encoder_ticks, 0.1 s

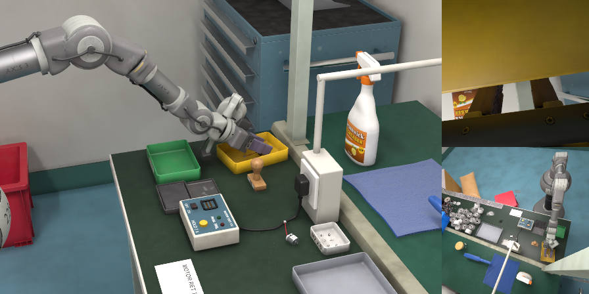R joints -9 74 -1 66 0 -15 1, 810 120 29, 81 12 -57, -15 99 0, 36. Torso joints 91. Camera 328 -1212 837, 23 84 -50, 96 -28 -2
1943,2892,2039,2797,2043,1872,2062,36,91

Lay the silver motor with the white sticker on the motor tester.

1943,2884,2039,2804,2042,1873,2062,36,91
